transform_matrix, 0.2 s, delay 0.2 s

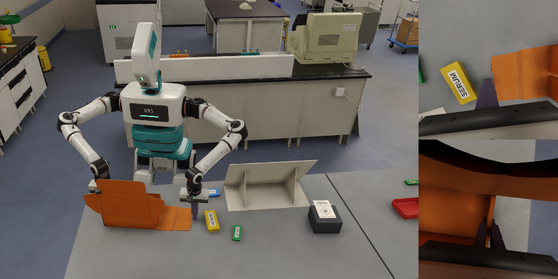R 517 -115 37, 0 0 -100, 7 -100 0, 9. L 488 300 20, 0 0 -100, 7 -100 0, 0. Base. Camera 1526 520 1164, -83 -12 -55, -15 99 1
right matrix: 0.998 0.070 0.001 0.517 0.070 -0.998 -0.001 -0.115 0.001 0.001 -1.000 0.037; gripper: 0.009
left matrix: 0.997 0.071 0.000 0.488 0.071 -0.997 0.000 0.300 0.000 0.000 -1.000 0.020; gripper: 0.000
base: 0.000 0.000 0.000

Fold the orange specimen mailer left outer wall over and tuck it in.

right matrix: 0.998 0.070 0.000 0.517 0.070 -0.998 -0.003 -0.115 0.000 0.003 -1.000 0.034; gripper: 0.008
left matrix: 0.997 0.071 -0.001 0.490 0.071 -0.997 0.000 0.296 -0.001 0.000 -1.000 0.012
